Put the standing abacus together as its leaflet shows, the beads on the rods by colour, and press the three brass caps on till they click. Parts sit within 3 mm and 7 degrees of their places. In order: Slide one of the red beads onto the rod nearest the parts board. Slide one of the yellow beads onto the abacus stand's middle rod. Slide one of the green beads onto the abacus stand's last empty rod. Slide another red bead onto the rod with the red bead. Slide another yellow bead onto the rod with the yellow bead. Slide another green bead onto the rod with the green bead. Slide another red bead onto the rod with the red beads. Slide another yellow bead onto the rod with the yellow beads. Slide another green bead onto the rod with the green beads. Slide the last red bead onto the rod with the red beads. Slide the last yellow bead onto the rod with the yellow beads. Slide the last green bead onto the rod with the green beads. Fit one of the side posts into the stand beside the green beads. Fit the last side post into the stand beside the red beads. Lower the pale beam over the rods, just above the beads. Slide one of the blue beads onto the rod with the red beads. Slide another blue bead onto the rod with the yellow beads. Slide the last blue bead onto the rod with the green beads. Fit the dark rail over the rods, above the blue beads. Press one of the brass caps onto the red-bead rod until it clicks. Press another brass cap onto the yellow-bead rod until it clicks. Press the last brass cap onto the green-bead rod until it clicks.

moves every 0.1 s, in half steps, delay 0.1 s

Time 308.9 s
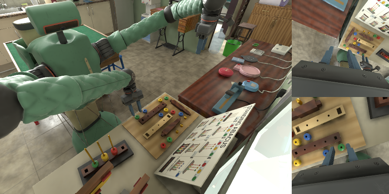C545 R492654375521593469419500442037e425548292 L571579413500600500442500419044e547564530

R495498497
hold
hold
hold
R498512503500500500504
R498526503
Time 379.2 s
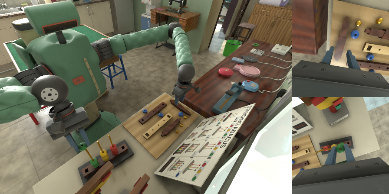C545 R450615306522593469419500442026e325566266 L555654397500600500424500435041e556591524

L499498504
R498496503
hold
R499498502 L499500502
R499510502 L500512500
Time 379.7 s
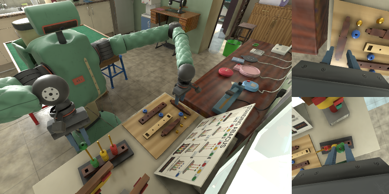C545 R450615307522593469419500442026e326566266 L556655398500600500424500435041e556591524

R499522502 L500526500
R499530502 L499532502
R499534502 L499530502
R498552503 L499524502
R498572503e512522489 L499522502
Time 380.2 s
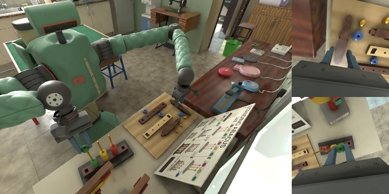C545 R450622306522593469419500442026e327570265 L556662397500600500424500435041e557594523

R499588502e518524488 L499514502
R499586502e521526488
R499568502e518524488
R499548502e514518490
R498520503e509506494
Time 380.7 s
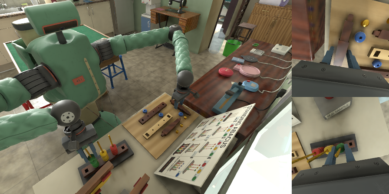C545 R450642306522593469419500442026e329576262 L556664397500600500424500435041e557595523

R498506503
hold
hold
R499496502500500500510 L499496502500502500460
R499496502500500500508
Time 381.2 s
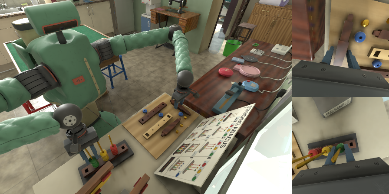C545 R450644306522593469419500442026e329576262 L556664398500600500424500435041e557595523

L499496502500500500500
L499498502
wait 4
L499494502
L499488502
R499486502 L498466499e500484493
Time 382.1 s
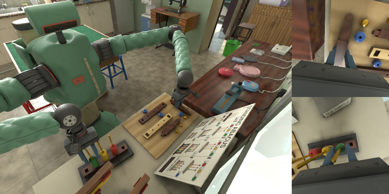C545 R450644306522593469419500442034e329576262 L556664398500600500423500436027e557595523

R499464502 L497438498498504499500e498474496
R499434502 L484412484492520494500e497470493
R496406502 L466404462482544487500e499476487
R499384502 L449410440471564485500e500482486
R502378501500500497500 L442430430466574486500e502494490
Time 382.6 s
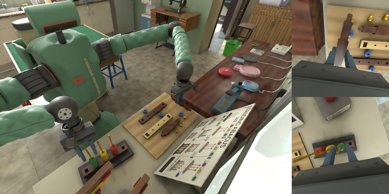C545 R450633307522593469419500442034e327572264 L553648394503600494415500448027e556589523

R521384512504496488500 L438450428462576491500
R549402527508492471500 L436464431461576497500
R576422541520488458500e507496500 L432470430460578501500
R591444551534482451500e505516493 L430474429459576506500
R592462560551478455500e512534486 L426478428462576512500
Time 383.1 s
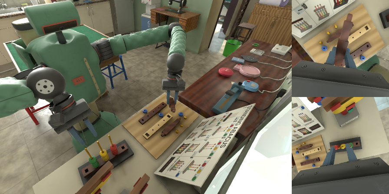C545 R459606311539589477423518439034e326566266 L537635375495592462401500512027e557592521

R589476562563476466500e524542480 L420480427463578518500
R586486562568476479500e545536478 L413480422466574520500
R583496563568474494500e572528477 L408482419472566522500
R576508563556478500500e584518481 L413482425479550520500
R562520551532486503500e582514484 L434484441489526512500
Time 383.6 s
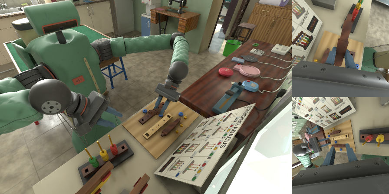C545 R481601326558576530443564448034e333573262 L516630356454575453428500570027e561605505

R543526540513494502500e565502491 L458484466
R529526532e551502494 L479488488
R515520520e532504496
R508510510e519506497
hold
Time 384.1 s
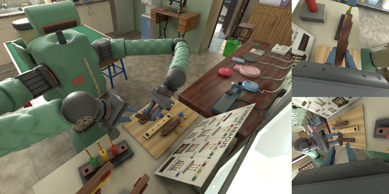C545 R492607335554571545445570455034e346574260 L507628347445571455437500577027e562607494

hold
hold
R509510511
R520524521502502501500
R526534526
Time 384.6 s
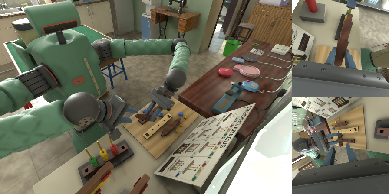C545 R493608335555571545445571455034e347574260 L507628347445571455437500577027e562607494

R527534524
R523530523
R520524521
R511514515
hold
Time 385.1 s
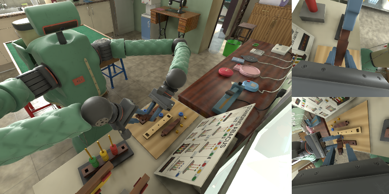C545 R500617341554571545445571456034e357573260 L507628347445571455437500577027e562607494

hold
hold
R499498502500500500466
hold
hold
R500496503
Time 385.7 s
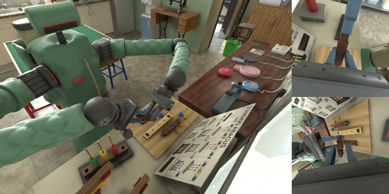C545 R500618341554571545445571456014e357573260 L507628347445571455437500577027e562607494

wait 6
R499496502
hold
hold
L499498502500500497515
hold
hold
L498498503500500500500
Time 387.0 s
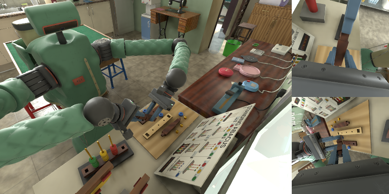C545 R500617341555571545445571456013e357574260 L507628347445571455437500577027e562607494

hold
hold
hold
hold
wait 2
R497494500 L507488507
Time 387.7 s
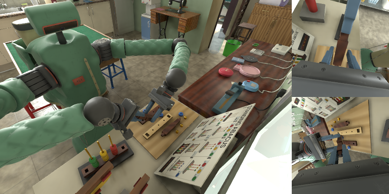C545 R500617341554571545445571456013e357573260 L507628347445571455437500577042e562607494

R494490498 L519472518
R485480494 L538464526503498495500
R474468489e476500500 L557472527509498487500e500470510
R452462496498500503500 L571500520521498473500e497450490
R424466515493500507500 L581542510537496458500
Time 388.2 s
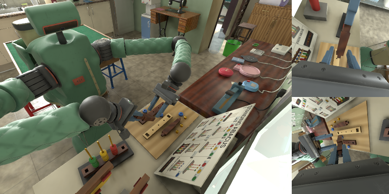C545 R497614339554571545444571456013e353573260 L514623351448574457436500577042e562604498

R399474532487500515500 L576576507549494444500
R383480538482502522500e454470514 L569594507554492437500e491436411
R373482531478502528500e453464518 L553596508549494444500e490448410
R368486518474502533500e453468518 L533592508536496459500e492476424
R369490492472502537500e452480516 L519578508523496474500e496500446
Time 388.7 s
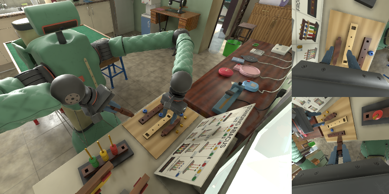C545 R468608345542585533433553448013e335566264 L533644353492599493432500574042e560587480

R377490460471504538500e449494513 L508556506
R396494425474504538500e453508508 L502530501503500495500
R417498398474502538500e463514504 L499514502
R444502378475502536500e481514499
R469506373477502530500e495514497
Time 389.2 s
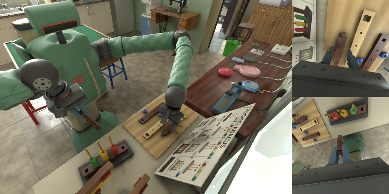C545 R443607332516598513421521442013e323567267 L535654354500600500432500573042e560588477

R487512379482502522500e499516494
R499518400489502512500
R502526431
R501532467496500502500
R501536491
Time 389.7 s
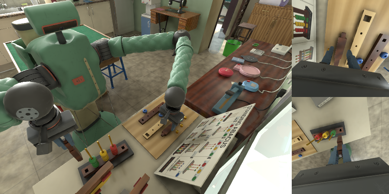C545 R439611304501600501419501442013e320572266 L535655353500600500432500573042e560588477

R502536501
R500528503
hold
hold
hold
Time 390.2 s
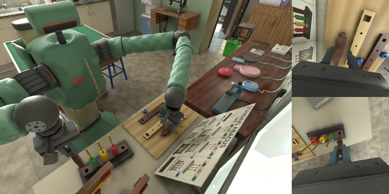C545 R439620303500600500419500442013e320575265 L535655354500600500432500573042e560588477

hold
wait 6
R505510496 L499512502
R509524491 L499526502
R511528491e511500495 L499532502
R506522495500502500500 L500528503
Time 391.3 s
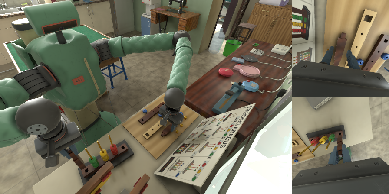C545 R440622302500600500419500442013e320576264 L534658353500600500432500573042e560590477

R503518500 L499526504
R500516503 L498522503
R500516503 L499510502
R499516502 L499502502
R499518502
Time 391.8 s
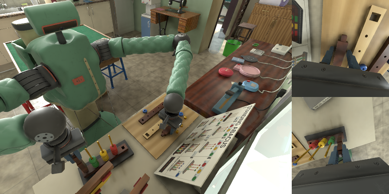C545 R441628301500600500418500442013e321577264 L534664353500600500432500573042e561593476

R498516503
R499510504
R500502503
hold
hold
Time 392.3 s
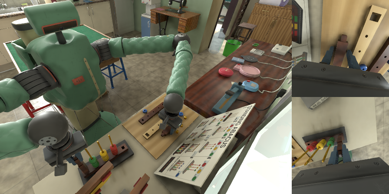C545 R441632301500600500418500442013e321579264 L534664353500600500432500573042e561593476

R499498502500500500521 L500498503500500500460
L500498503500500500460
L499498502500500500460
L499496502500500500472
hold
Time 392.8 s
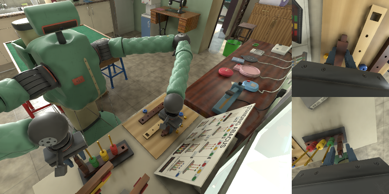C545 R441632300500600500418500442034e321579264 L534664353500600500432500573027e561593476

hold
hold
L500490503
L500482503
L498460503498496499500e496480495
L498444503501486498500
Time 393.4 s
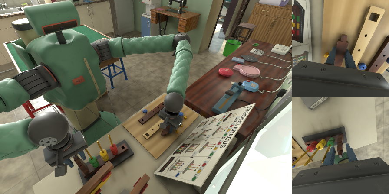C545 R441632300500600500418500442034e321579264 L534661354500600500431500572027e560591477

L499440504507462493500
L498452506514438490500
R500496503 L495462507520426489500e486460454
L493468507520424492500e484460450
L491470506522424493500e486470451
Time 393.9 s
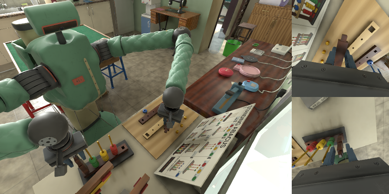C545 R441632301500600500418500442034e321579264 L534650354504599512407500536027e558583472

L488470506522422496500e486476454
L485474507522424500500e489484460
R499494504 L484474506521422505500e491490467
R498474503 L482478505520424507500e494498474
R500448503 L479478502520424509500e497502481
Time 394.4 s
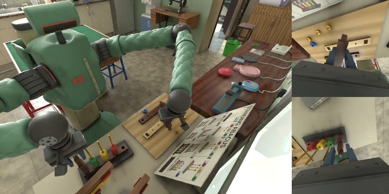C545 R441631301500600500418500442034e321578264 L530644355489595529406500467027e555575464

R502420504 L476478500518426513500e499506487
R508400510502500497500 L476478500515426513500e501504498
R530404531509504487500 L474482499514426515500e505512511
R557418555517508473500 L473480496512426518500e508516520
R583440573526512460500 L473482493508426520500e511520530
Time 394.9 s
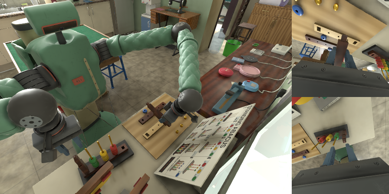C545 R447609306509599506417511445034e323571265 L523639354456587524451500413027e555574467

R600452587531514449500 L471482489505422521500e512516542
R607466592532514444500 L469484488502422521500e512518550
R610474594531514441500 L468484487501422523500e511516561
R605486588528514446500 L469484485497424522500
R601498583524512456500e556494490 L467480484495430521500e513538565
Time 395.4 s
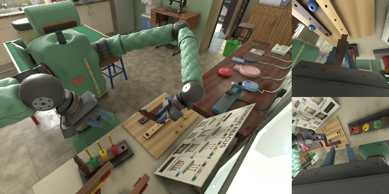C545 R471601326550583525426555462034e328570264 L516636351436577493511501401027e557576479

R583512566515506471500e566484493 L466476489495450514500e510536546
R564522547506502485500 L467476494495472507500e505518518
R541526529502502494500 L478480497496490502500e500502500
R528526519 L488490499
R515514510
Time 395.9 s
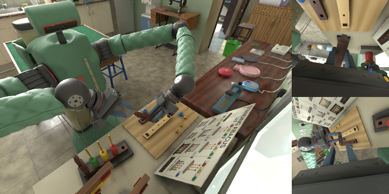C545 R489606339564571529435570471034e343566263 L510631348436571471542500409027e558579490

hold
hold
hold
R511512508
R524528514501498498500
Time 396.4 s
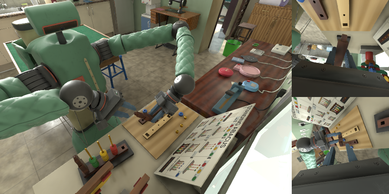C545 R491608339565571529436571471034e345566263 L509631348436571471541500409027e558579490

R532538517
R532534517
R529530518
R526526516e546494500
R515514510
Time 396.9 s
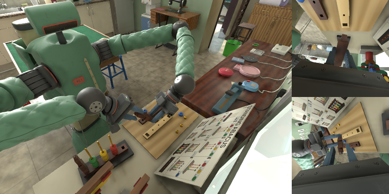C545 R498617343565570530436571471034e353566263 L510631348436571471541500409027e558579490

hold
hold
L499496502
R499498502500500500466
hold
hold
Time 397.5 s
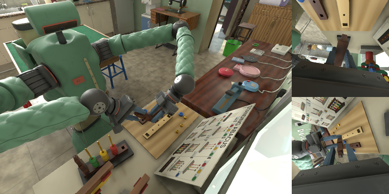C545 R499618343565570530436571471024e356565263 L510631348436571471541500409027e558579490

R499496504
hold
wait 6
L499498502500500500517
hold
hold
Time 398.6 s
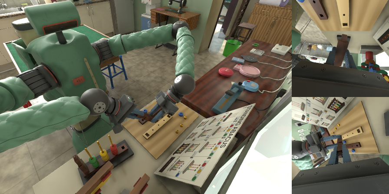C545 R499618343565570530436571471013e356565263 L510631348435571471541500409035e558579490

hold
R499496502
hold
L502494504
R494492501 L516478511
R487486498499500502500 L532458520501500498500
R470470491495498507500 L541434543502500494500
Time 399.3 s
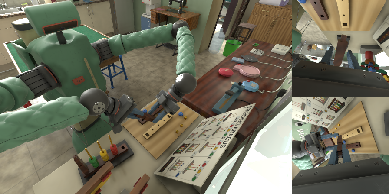C545 R498617343564570530436571471013e354565263 L513628350436571471541500409044e558578492

R454458482491496516500 L541418567505500486500e485456553
R445460474481490538500 L524418595510500478500e476438569
R437468468468484560500 L511422613515500469500e468428578
R438478466461480570500 L505432626518500461500e463430581
R442486464459482569500 L504442630520500458500e458436581
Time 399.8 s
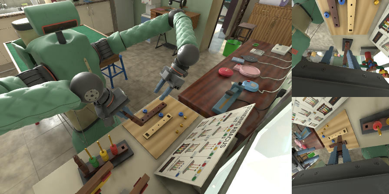C545 R486609336538590521422543455013e352559265 L518610370450583476542499409044e553566508

R448498463464486558500 L503446632522500454500e455442581
R454510468472488544500 L505452635522500454500e454450580
R470528479483492525500 L509454638521500456500e455466586
R485540490 L515458640521500459500e458482588
R495544497 L520464636517500465500e463504589
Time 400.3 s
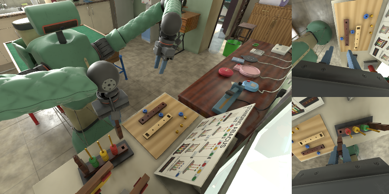C545 R475614329500600500419500441013e363547271 L521597408488599494542499409044e539552536

R498538499 L523468628513500475500e467520589
R499522502 L519478601509500487500e477528572
L514486574
L505492538
R498498499 L501496513
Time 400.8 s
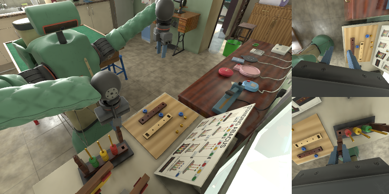C545 R475619329500600500419500441013e364549271 L525592430499600499542500409044e532557553

L498496499501502498500
hold
hold
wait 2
L496498499
R497498498 L494498498
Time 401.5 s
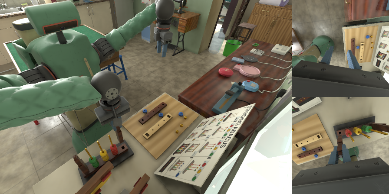C545 R475619329500600500419500441013e364549271 L526592431500600500541500409044e532558555

hold
hold
hold
R497496500
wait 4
R502512494
R506524487502502501500
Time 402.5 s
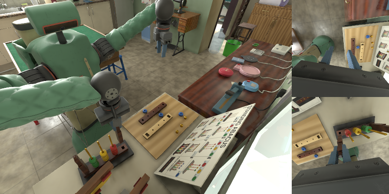C545 R476620328500600500419500441013e364549270 L525592430500600500541500409044e532558555

R508530486 L498496499
R505526489
R502520494
R498516499
R497516500
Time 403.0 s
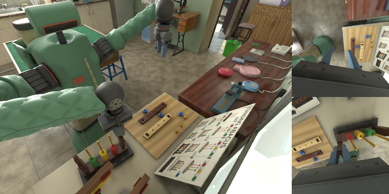C545 R477627326499600500418500442013e366553269 L525592430500600500541500409044e532558555

R497518500
R498520499e512506496
R497520500e510504497
R497512500
hold
